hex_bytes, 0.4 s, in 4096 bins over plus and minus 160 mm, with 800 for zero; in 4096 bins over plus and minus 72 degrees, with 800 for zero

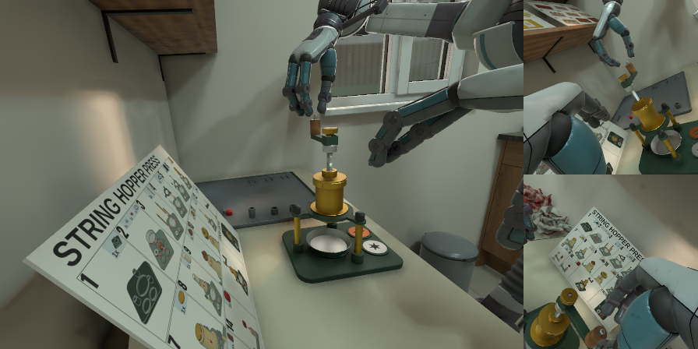R 115 21 551, 0 100 1, -82 1 -58, 33, tips 22 31 153, 34 85 154, 9 84 154. L 198 109 251, -27 90 35, 54 45 -71, 119, tips 21 14 152, 30 -130 154, 6 -130 154. Base. Camera 344, -2 30 95, 100 7 0

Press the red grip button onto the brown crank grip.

4E99867CB7FC7FE701B9D800800800800800800800800800800800800800800800000800800800800800800800800800800800800
